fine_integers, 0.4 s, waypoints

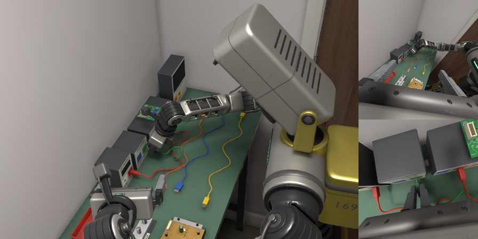R 510 -240 50, 43 -5 -90, -12 -99 0, 10. L 378 186 400, 15 -89 -43, -98 -20 8, 110. Base. Camera 102 704 1071, 23 -72 -66, -97 -26 -6
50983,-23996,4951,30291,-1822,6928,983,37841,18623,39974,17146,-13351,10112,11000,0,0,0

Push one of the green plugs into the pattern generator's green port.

52196,-24224,4974,30256,-1803,7046,0,37833,18617,39967,17147,-13351,10110,11000,-10,1,-1
